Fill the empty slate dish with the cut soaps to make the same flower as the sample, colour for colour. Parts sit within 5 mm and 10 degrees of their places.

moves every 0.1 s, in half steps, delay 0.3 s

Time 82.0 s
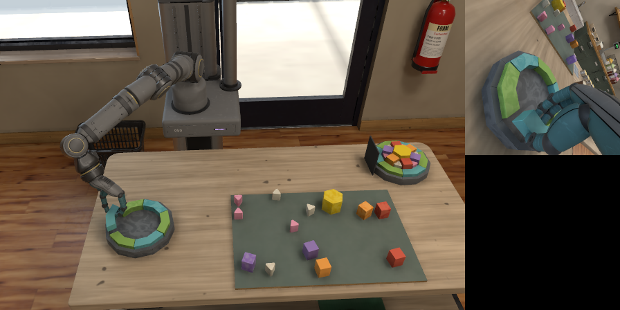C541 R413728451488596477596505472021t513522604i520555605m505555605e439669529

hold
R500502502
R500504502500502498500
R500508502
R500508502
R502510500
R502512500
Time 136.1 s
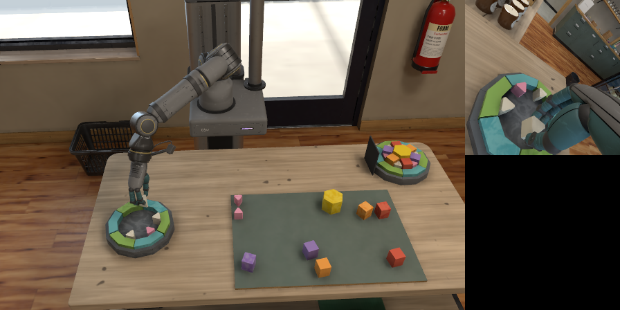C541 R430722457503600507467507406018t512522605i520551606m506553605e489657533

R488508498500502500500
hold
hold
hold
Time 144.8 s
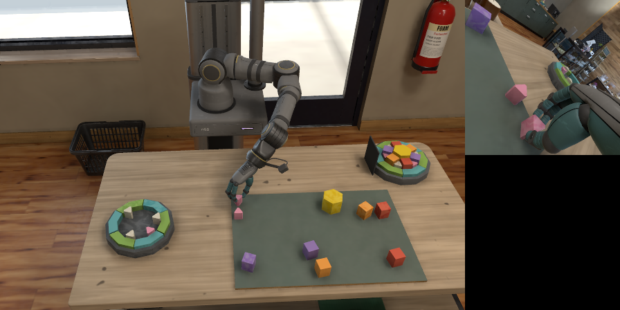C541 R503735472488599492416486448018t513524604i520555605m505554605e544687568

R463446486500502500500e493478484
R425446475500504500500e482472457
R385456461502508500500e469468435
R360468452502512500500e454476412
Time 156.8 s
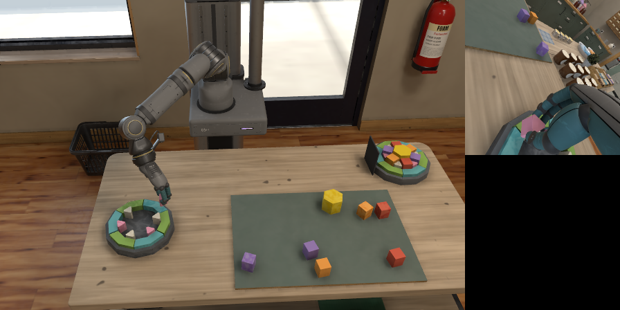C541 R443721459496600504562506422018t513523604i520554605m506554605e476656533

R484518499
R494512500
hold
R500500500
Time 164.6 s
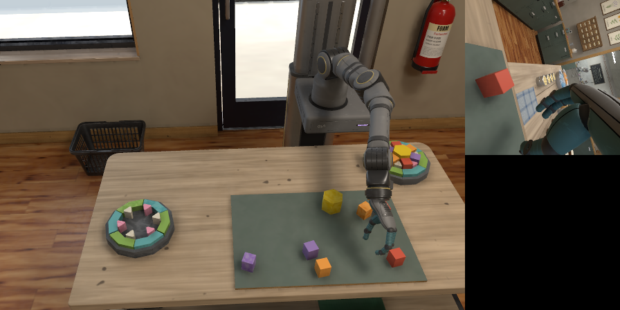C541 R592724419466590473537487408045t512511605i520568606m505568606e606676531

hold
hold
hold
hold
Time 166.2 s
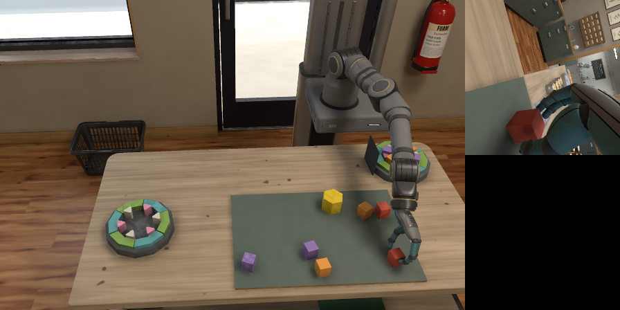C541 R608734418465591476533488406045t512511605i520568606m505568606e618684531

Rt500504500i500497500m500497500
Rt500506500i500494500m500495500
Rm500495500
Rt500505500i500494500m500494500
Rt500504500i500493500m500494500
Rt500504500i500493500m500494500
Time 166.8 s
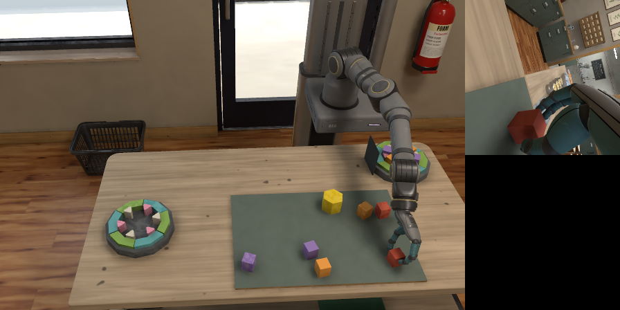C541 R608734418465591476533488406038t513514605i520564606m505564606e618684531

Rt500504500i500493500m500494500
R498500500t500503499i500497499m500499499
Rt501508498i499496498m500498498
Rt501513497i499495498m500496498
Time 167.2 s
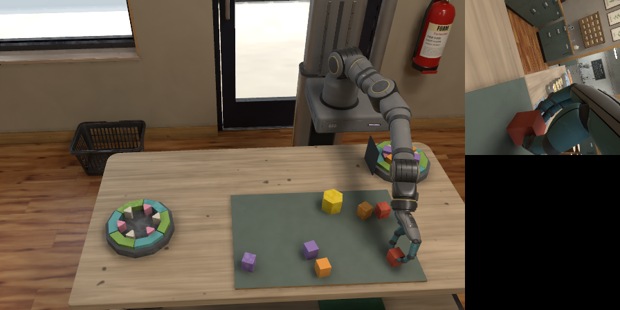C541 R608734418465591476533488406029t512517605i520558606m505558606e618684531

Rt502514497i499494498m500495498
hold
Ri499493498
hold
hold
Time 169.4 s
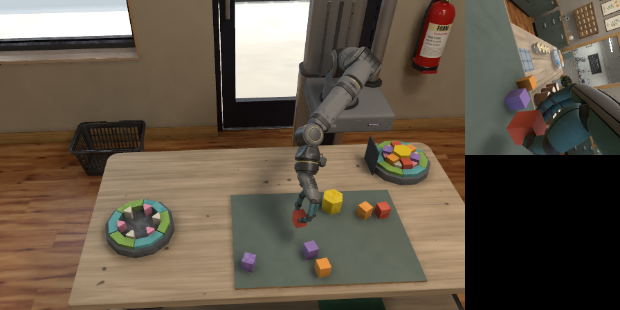C541 R542721442464590476531487406027t513518604i520557605m506558605e597660536

R397498538e436530508
R421500529
R443500522
R468500513
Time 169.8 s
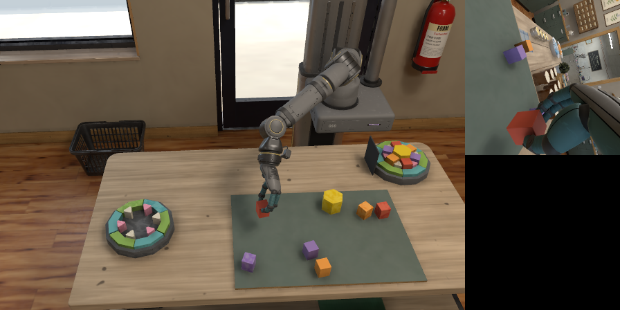C541 R516721451463590477530488405027t513518604i520557605m506558605e580665537

hold
hold
hold
hold
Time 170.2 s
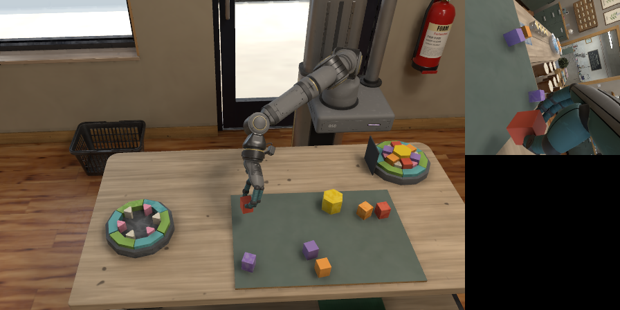C541 R509721454463590477530488405027t513518604i520557605m506558605e575667538

hold
hold
R502498498
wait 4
B500494500
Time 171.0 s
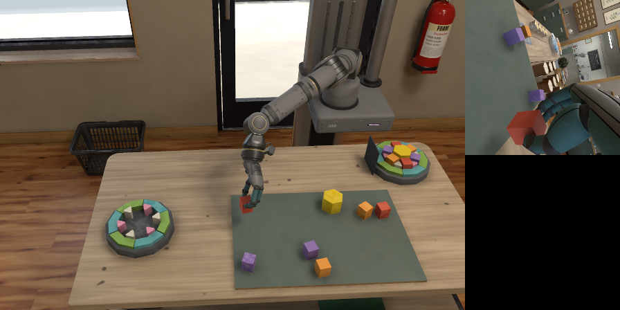C541 R509721454463590477530488405027t513518604i520557605m506558605e575667538

B500484500
B500471500
B500459500
B500449501
B500441501
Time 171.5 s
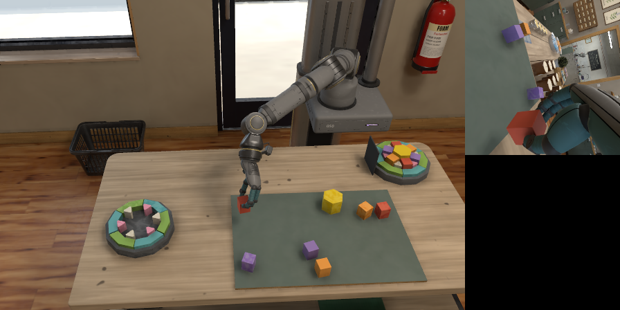C541 R506721454463590477530488405027t513518604i520557605m506558605e572667538

B500435501
B500431500
B500430500
B500431501
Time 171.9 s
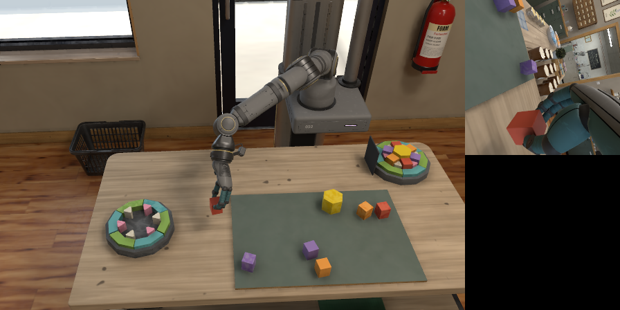C541 R484721453463590477530488405027t513518604i520557605m506558605e553667537

B500435501
B500441501
B500450500
R504498500 B500459500
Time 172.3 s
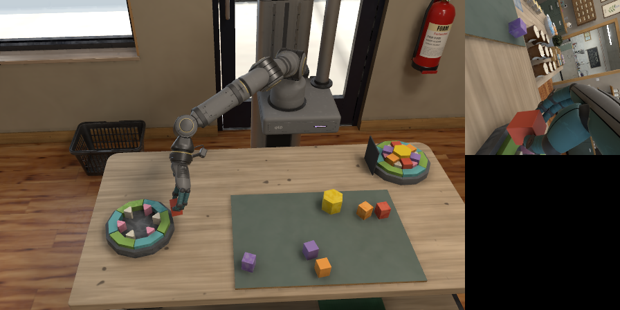C541 R456721451463590477530488405027t513518604i520557605m506558605e525667536

B500471500
B500483500
hold
hold
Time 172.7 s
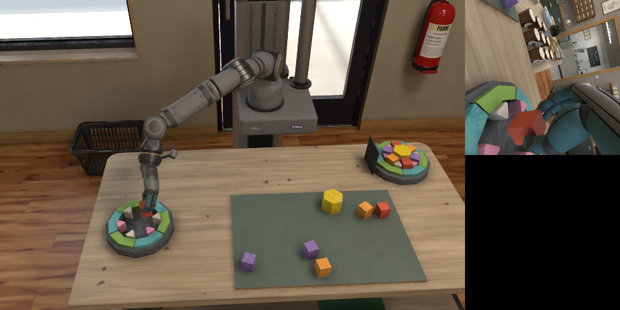C541 R435721450463590477530488405027t513518604i520557605m506558605e501667535

hold
hold
hold
hold
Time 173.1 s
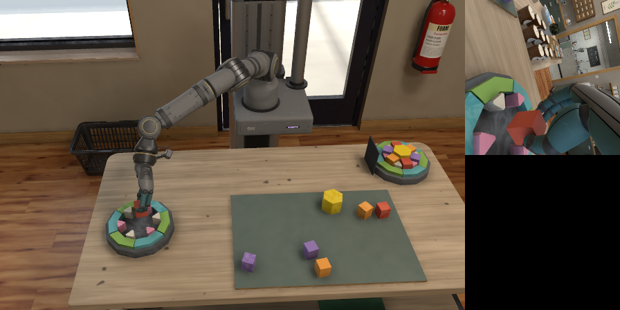C541 R434721450463590477530488405027t513518604i520557605m506558605e499667535

R490506506
R480512509
R480512509
hold
hold
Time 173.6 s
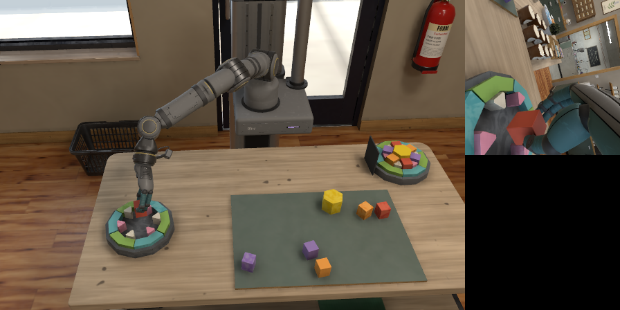C541 R433722451463590477530488405027t513518604i520557605m506558605e498668535

hold
R498500500502502498500
R498504500504502498500
R498516500504502498500
R500526500
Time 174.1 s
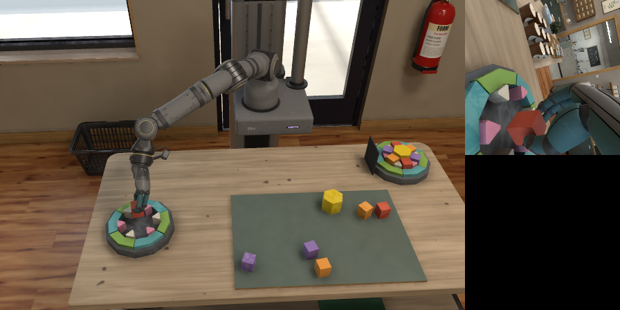C541 R431723452463590477530488405027t513518604i520557605m506558605e497669536

R500536500
R500536500
R500530502
R500522502
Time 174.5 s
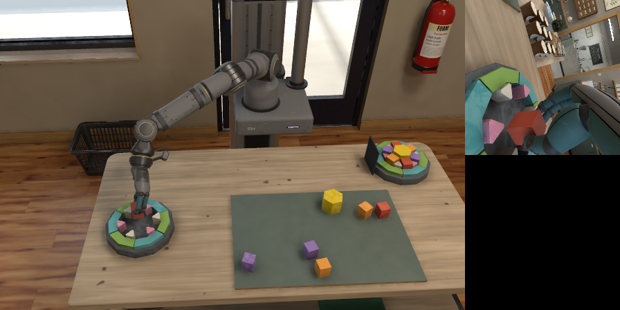C541 R431725452464591479529489405027t513518604i520557605m506558605e496671535

R500514500
R500510500
hold
hold
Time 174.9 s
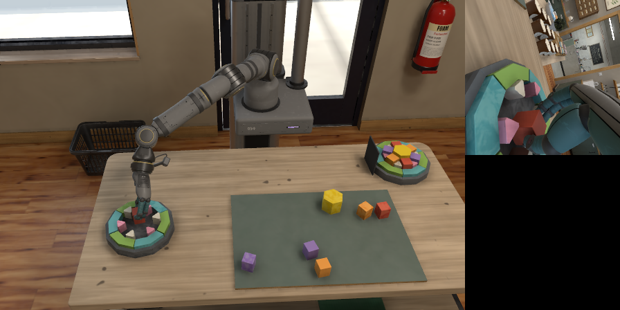C541 R431730452464591479529489405027t513518604i520557605m506558605e496672535

R500500500
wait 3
R500498498
R500496496500502498500
R498496500
R498496506
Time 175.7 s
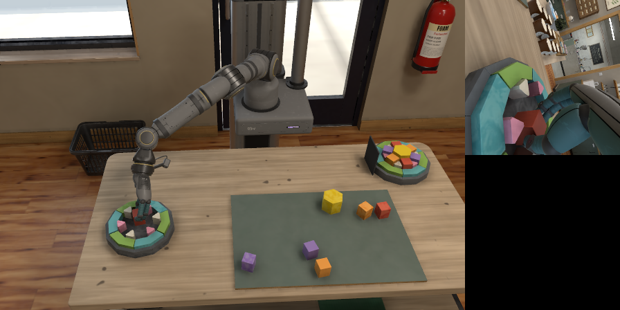C541 R431732452464591479529489405027t513518604i520557605m506558605e496673535

R496498512
R497498514
R497500514
R497498514t501514497i499494499m499496499
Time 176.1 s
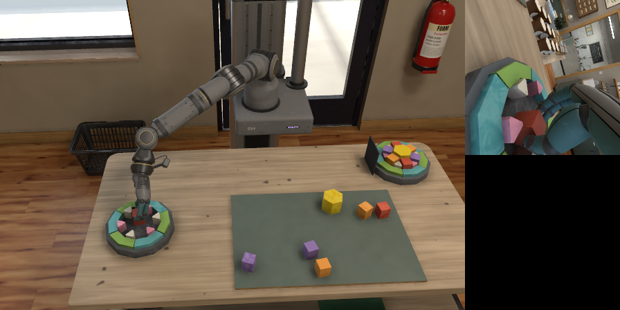C541 R430731452464591479528489405027t513518604i520557605m506558605e495673535

R495500514
R495498516
R495500516
R497498514
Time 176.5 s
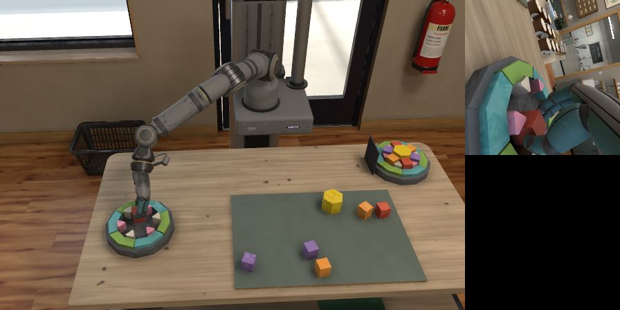C541 R430731454464591479528489405027t513518604i520557605m505558605e496671535

R497500514
R498498512
R498500510
hold
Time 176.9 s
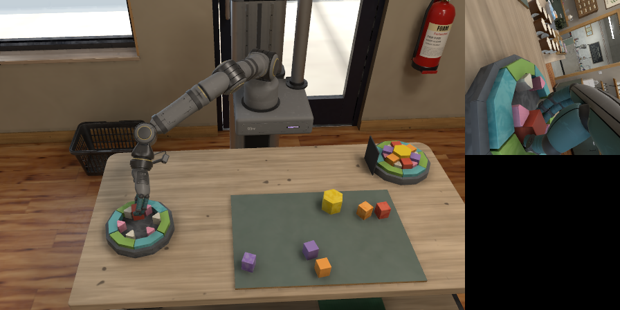C541 R429731457464591479528489405027t513519604i520558606m505558605e496670536

hold
hold
hold
hold
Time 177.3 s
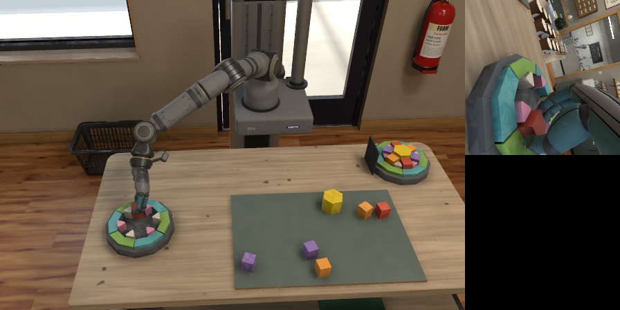C541 R429731458464591479528489405027t513519604i520558606m505558605e496668536

hold
R498500502
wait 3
Rt500509498i500494499m500496499
Rt500503500i500498500m500499500
Rt500499500i500501500m500501500
Rt500499500m500501500
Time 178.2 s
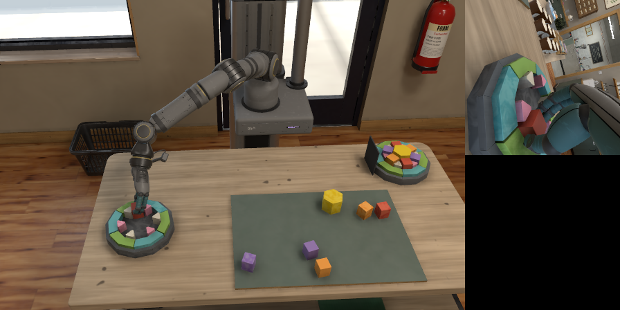C541 R429732458464591479528489405027t513519604i520558606m505559605e496668536

Rt500498500i500502500m500502500
R500496500t500498500i500502500m500502500
R502478500t500494500i500507500m500506500
R508458498t500494500i499508500m500507500
R540444490500500498500
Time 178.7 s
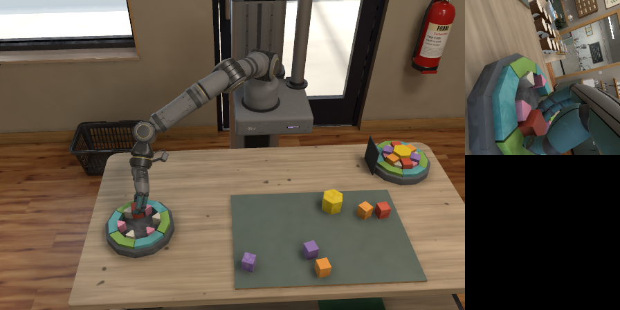C541 R429732459464591479528489405031t512517604i520560606m505561605e496668536

R579444479500498496500i500503499e560452494
R622460465500496492500
R650476458502496488500
R664492455505496484500
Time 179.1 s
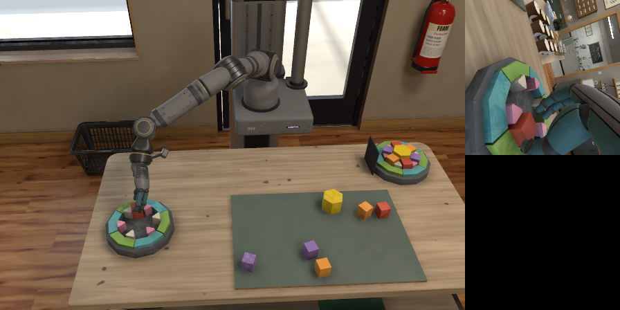C541 R430726458465591479528489405043t512512604i520567606m505567606e498665537

R668498455505496482500
R670502455505494482500e578480499
R670502453505494480500
R670502453505494480500
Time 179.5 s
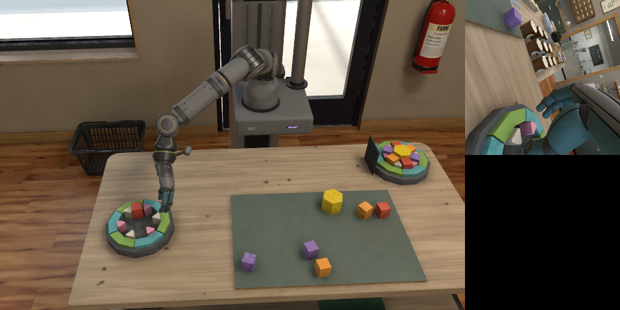C541 R453721452470593479529488405045t512511604i520568605m505568606e512657536

R670502453505494480500
R670504455505492480500
R668504455505492480500e556518494
R668504455507494480500
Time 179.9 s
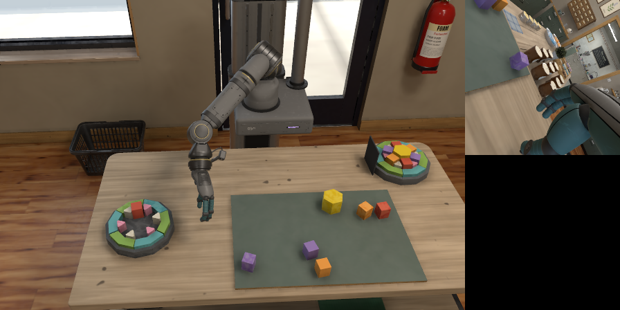C541 R482722444481596481531487406045t512511604i520568605m505568606e524654536

R668504455507494480500
R662502457505494484500
R650502458503496486500
R630502463500496488500
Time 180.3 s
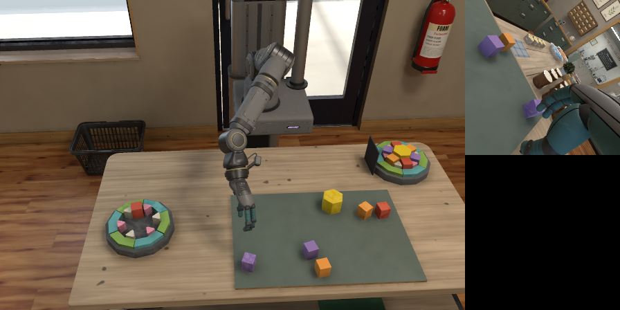C541 R511723436493598484533487407045t512511604i520568605m505568606e534656535

R609502470500498490500
R583502477500498494500
R559500484
R534500491500498498500
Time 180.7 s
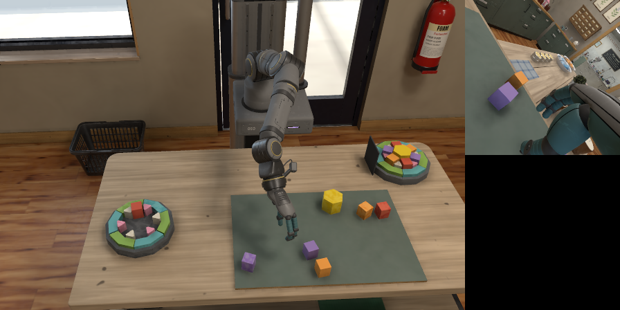C541 R537723429502599486534487407045t512511604i520568605m505568606e540662534

hold
hold
hold
hold
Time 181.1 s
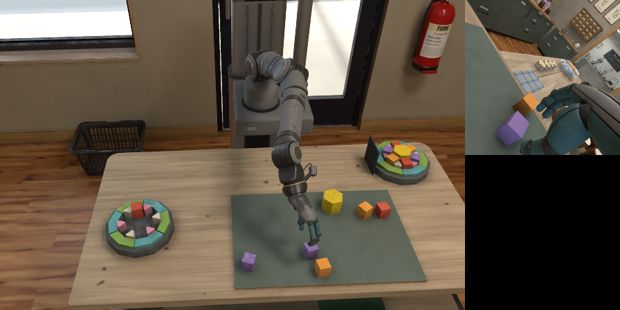C541 R549723426504599487535486407045t512511604i520568605m505568606e543667532

hold
hold
R496498500
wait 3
R506508494500502500500
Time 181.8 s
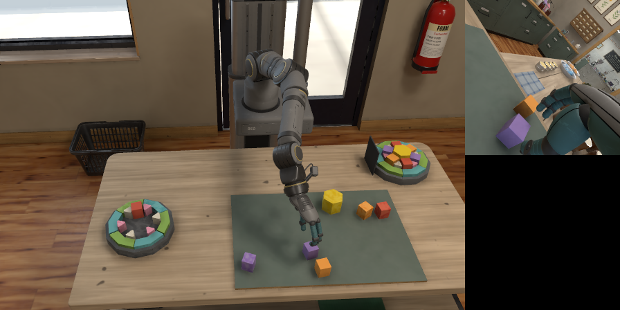C541 R549723426505599487535486407045t512511604i520568605m505568606e543667532

R514520489
R515536487
R510546490500502498500
R502546496500502498500
R500538498
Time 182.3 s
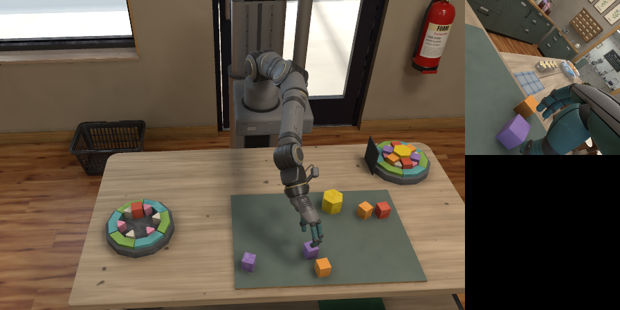C541 R551725425504599487534486407045t512511604i520568605m505568606e543670531

R498524500
hold
hold
hold
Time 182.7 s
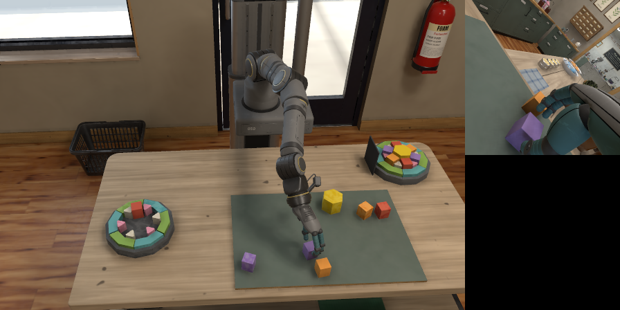C541 R552732424505599487533486407045t512511604i520568605m505568606e543673530

Rt501504500i500497500m500497500
Rt501506500i500495500m500495500
R500498502i500495500m500495500
Rt500505500i500495500m500494500
Rt500504500i500496500m500495500
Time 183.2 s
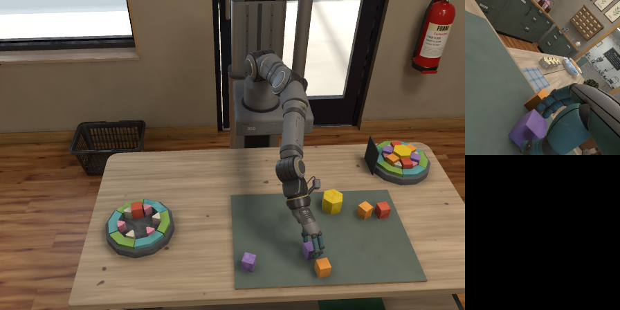C541 R551734424505599487533486407044t512511604i520568605m505568606e543674530

Rt500504500i500496500m500494500
Rt500504500i500496500m500494500
Rt500499500i500496500m500499499
Rt500502499i499500500m500498499
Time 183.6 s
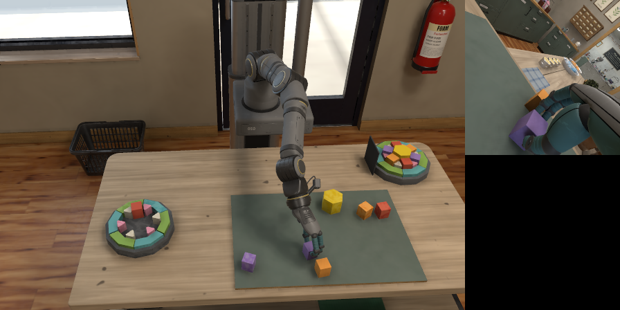C541 R552733424505599487533486407031t513518605i520562605m505561606e543674530

R500500500t500508498i499499499m500497498
Rt501513497i499497499m500494498e506506498
Rt501513497i500495499
hold
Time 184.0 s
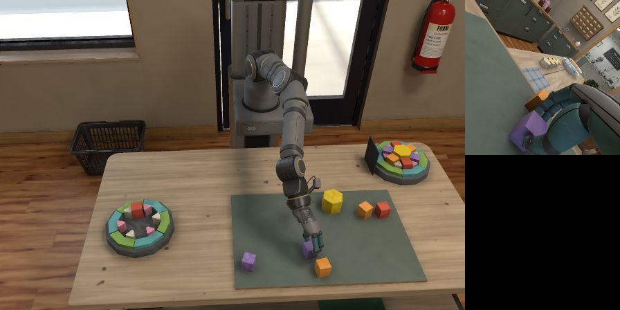C541 R552733424505599487533486407030t513517605i520559605m505559605e543674530

Rm500493498
hold
hold
R496480504500498500500
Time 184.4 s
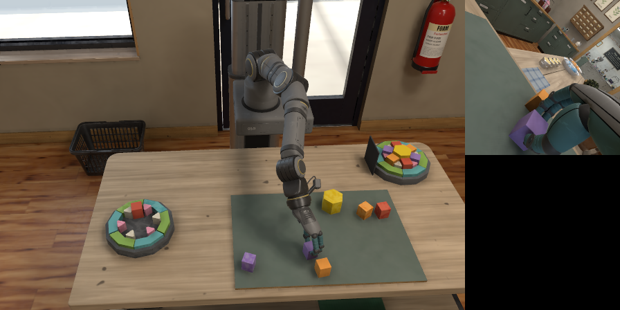C541 R552734424505599487533486407027t513520604i520559605m505559605e543674530

R492460510500492500500
R475446529500472500500
R458446552500448500500
R443454568500428500500
R441462574500416500500
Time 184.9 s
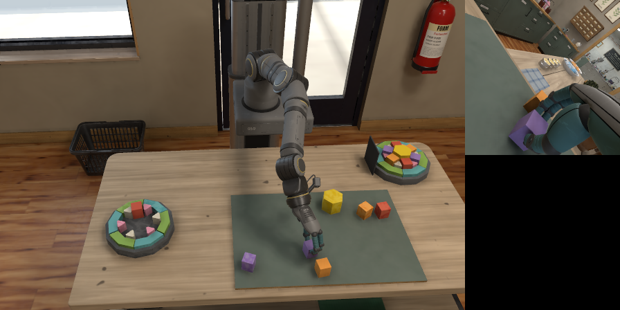C541 R551731425505599487535486407027t513520604i520559605m506559605e543673531

R441470572502412500500
R441474572502410500500
R441478572502416500500
R443480570502426498500
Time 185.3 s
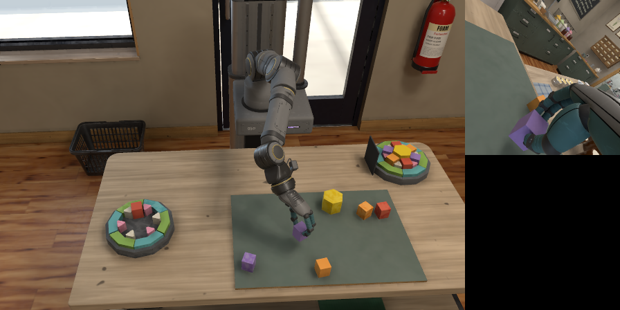C541 R544724434509599489564486424027t513520604i520559605m506559605e535663532

R453482560502444498500
R464486547502462498500e480512497
R479492529502480500500e494504500
hold
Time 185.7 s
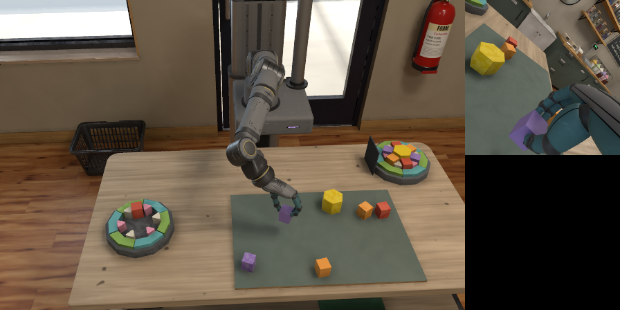C541 R535719446512599494592487463027t513520604i520559605m506559605e524666530

hold
hold
hold
hold
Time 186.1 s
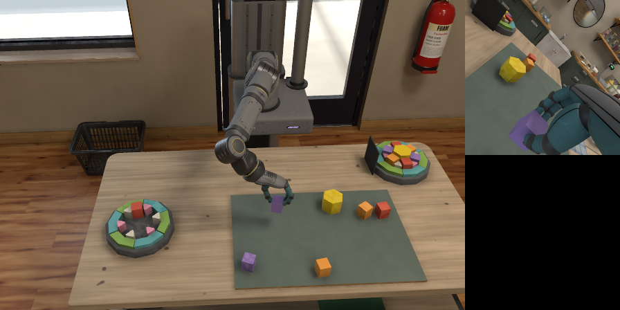C541 R530718452513599497597487479027t513520604i520559605m506559605e522667530

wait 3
B500498500
B500491500
B500481500
B500470500
B500461501
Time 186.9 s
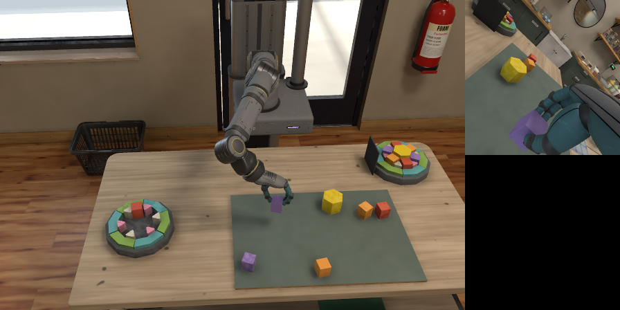C541 R530718452513599498597487479027t513520604i520559605m506559605e521667530

B500452501
B500445501
B500438501
B500433501
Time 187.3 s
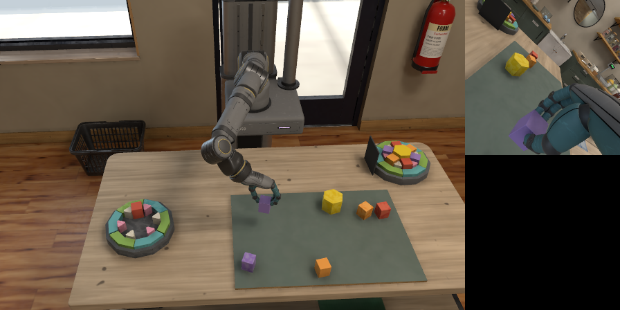C541 R519718452513599498597487479027t513520604i520559605m506559605e510667529

B500430501
B500428501
B500427501
B500428500
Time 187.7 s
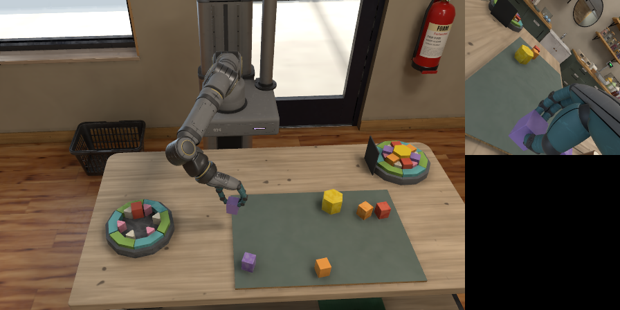C541 R492718450513599498597487479027t513520604i520559605m506559605e479667528

B500431500
B500435501
B500441501
B500448501
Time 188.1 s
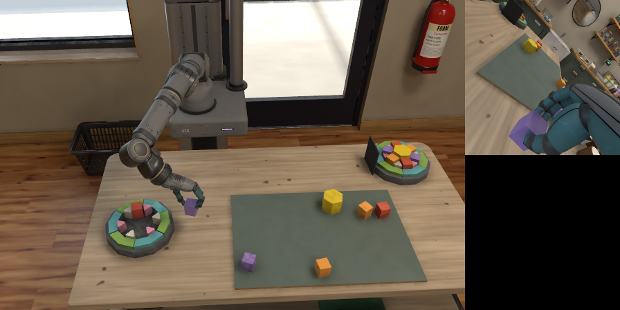C541 R462718449513599498597487479027t513520604i520559605m506559605e450667526

B500456500
B500465500
B500475500
B500485501
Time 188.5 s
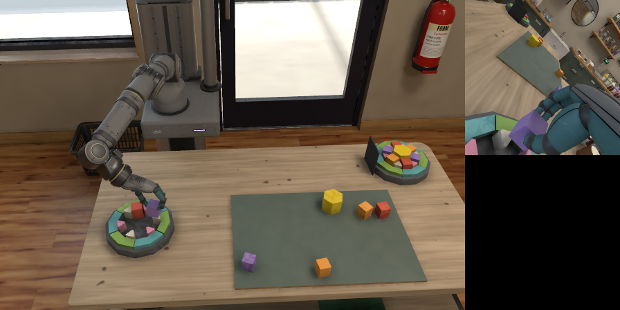C541 R441718448513599498597487480027t513520604i520559605m506559605e432667526

hold
hold
hold
hold
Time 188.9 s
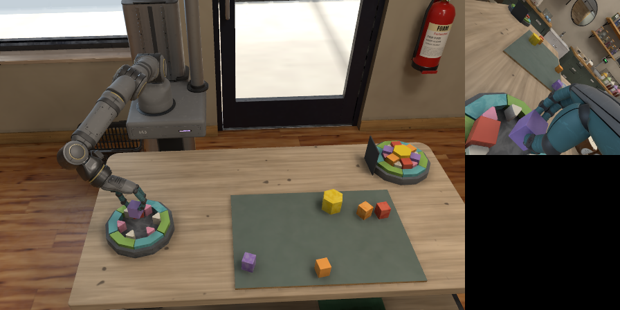C541 R430718447513599498597487480027t513520604i520559605m506559605e421667525

hold
R490506503
R482512505500502500500
R482512505
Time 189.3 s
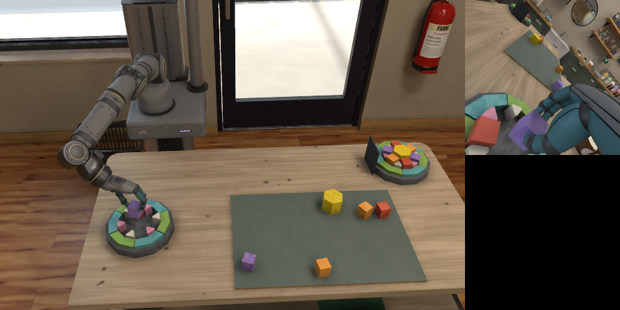C541 R431718448513599498597487480027t513520604i520559605m506559605e421667525

hold
hold
hold
R498500500498504500500
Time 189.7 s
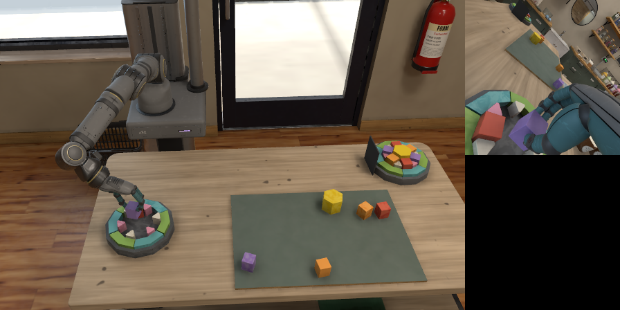C541 R429720448513599498597487479027t513520604i520559605m506559605e420667525

R498504502498506498500
R500514502498506498500
R500526502
R500532500
